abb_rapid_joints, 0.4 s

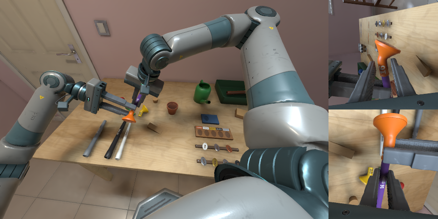R joints 114 40 -99 133 -95 68 -47, 516 -83 209, 36 28 -89, 51 74 43, 16. L joints 60 23 -45 106 -65 83 -124, 468 -48 217, -45 -76 -47, 10 49 -87, 33. Torso joints 622. Base. Head -26 46. Camera 128 -36 548, 63 -30 -72, -43 -90 0
T_ROB_R: MoveAbsJ [113.8,39.8,-98.5,133.0,-95.0,67.7,-47.2], vmax, fine, tool0;
T_ROB_R: g_MoveTo 16.2;
T_ROB_L: MoveAbsJ [60.1,23.5,-45.0,106.3,-65.0,82.8,-123.7], vmax, fine, tool0;
T_ROB_L: g_MoveTo 33.1;
Set_torso [621.9];
Set_base [0.0,0.0,0.0];
Set_head [-25.8,45.7];

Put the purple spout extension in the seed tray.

T_ROB_R: MoveAbsJ [114.2,40.9,-98.5,133.0,-93.8,68.3,-47.7], vmax, fine, tool0;
T_ROB_R: g_MoveTo 0.0;
T_ROB_L: MoveAbsJ [61.9,25.4,-44.0,104.5,-62.7,85.0,-122.4], vmax, fine, tool0;
Set_base [0.1,0.0,0.0];
